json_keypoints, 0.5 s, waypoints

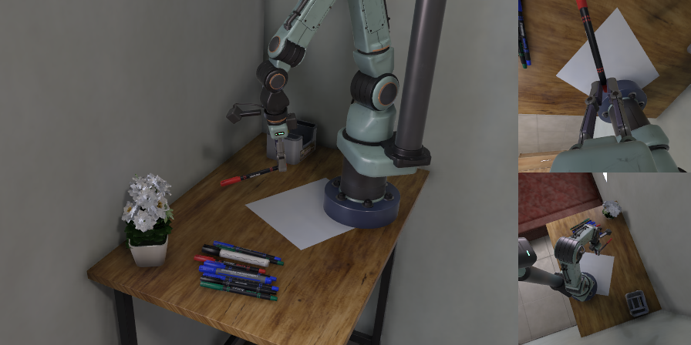R 197 19 149, -16 -16 -97, -8 -98 17, 8. Camera 463 1002 661, -19 -86 -47, -98 21 2
{"arm": {"points": [216.5, 37.7, 265.7, 197.9, 32.4, 146.4, 195.8, 4.8, 151.3]}}

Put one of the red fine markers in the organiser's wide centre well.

{"arm": {"points": [181.5, -122.3, 301.3, 126.9, -162.0, 201.5, 136.6, -179.2, 205.1]}}
